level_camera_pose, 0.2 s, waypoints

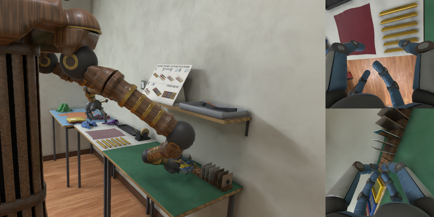R 188 553 1228, 84 34 42, -46 85 25, 18, tips 0 -19 179, 19 0 179, 0 19 179, -19 0 179. L -517 431 1758, 12 94 32, 94 0 -34, 123, tips 0 83 179, 70 0 179, 0 -60 179, 13 0 156. Base. Camera 627, 1 17 98, 100 -5 0
R547638557584534542454585525018t500500500i500500500m500500500r500500500 L371608689512594532594500466123t500500500i500500500m500500500r500500500 B500500500

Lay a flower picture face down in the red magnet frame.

R549639553585530542453580537017t500501499r501500500 L371608690512594532594500466123
